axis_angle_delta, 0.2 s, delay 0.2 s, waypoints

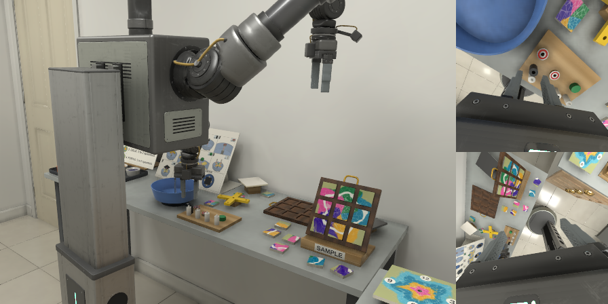R 402 -331 1338, 0 0 -100, -72 -70 0, 110. L 375 187 884, 0 1 -100, 51 -86 -1, 38. Base. Camera -545 -888 1415, 70 67 -24, 69 -72 2

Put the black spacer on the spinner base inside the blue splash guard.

right position: 0.0 0.1 0.0; rotation: 0.01 -0.95 0.30 0.5
left position: -0.1 -0.2 -0.1; rotation: -0.80 -0.53 0.28 0.3
base: 0.0 0.0 -0.1
